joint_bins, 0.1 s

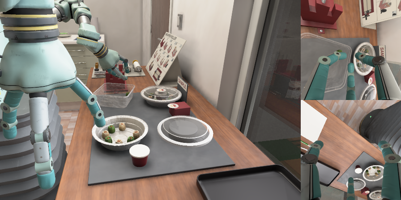R joints 121 79 -84 135 -116 144 95, 269 -359 238, 0 0 -100, 0 100 0, 142, tips 0 -82 147, 71 41 147, -71 41 147. L joints 118 46 -126 138 -158 102 89, 485 274 135, 61 28 -74, 67 31 67, 26, tips 0 21 147, 18 -10 147, -18 -10 147. Torso joints 336. Base. Camera 331 -656 425, 27 87 -41, 96 -29 2

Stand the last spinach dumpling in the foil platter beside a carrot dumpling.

129 128 127 128 128 128 128 255 128 128 128 128 128 128 128 128 128 129 128 128 128 129 128 128 48 128 128 128 128 128 128 128 128 128 121 128 128 128
